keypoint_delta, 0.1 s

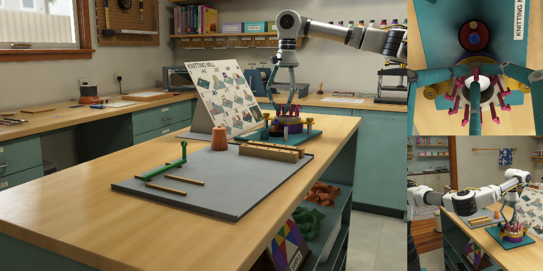R 279 207 1295, -2 100 -1, -32 1 95, 19, tips 0 -16 200, 14 8 199, -13 8 200. Camera 311, 0 23 97, 100 1 0

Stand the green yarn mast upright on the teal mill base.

R493479492497499492496500501t500499500i502501500m498501500
